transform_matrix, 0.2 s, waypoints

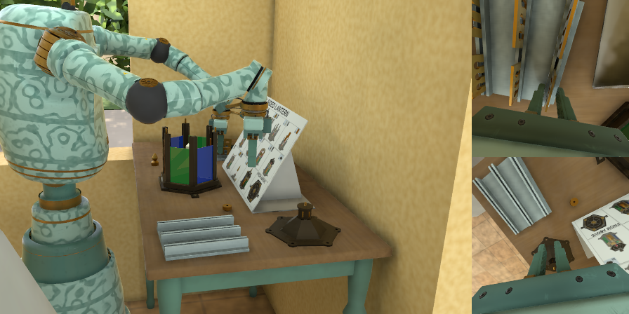R 519 -357 963, 0 0 -100, 26 97 0, 17. L 556 238 821, -1 0 -100, -26 -97 0, 24. Base. Camera 206 -1505 1336, 22 93 -29, 97 -22 2
right matrix: -0.967 0.257 0.000 0.519 0.257 0.967 0.002 -0.357 0.000 0.002 -1.000 0.963; gripper: 0.017
left matrix: 0.966 -0.259 -0.008 0.556 -0.259 -0.966 -0.001 0.238 -0.007 0.003 -1.000 0.821; gripper: 0.024
base: 0.000 0.000 0.000

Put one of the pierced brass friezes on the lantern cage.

right matrix: -0.967 0.255 -0.001 0.519 0.255 0.967 0.001 -0.357 0.001 0.001 -1.000 0.963
left matrix: 0.966 -0.259 -0.007 0.556 -0.259 -0.966 -0.001 0.238 -0.007 0.003 -1.000 0.822; gripper: 0.000
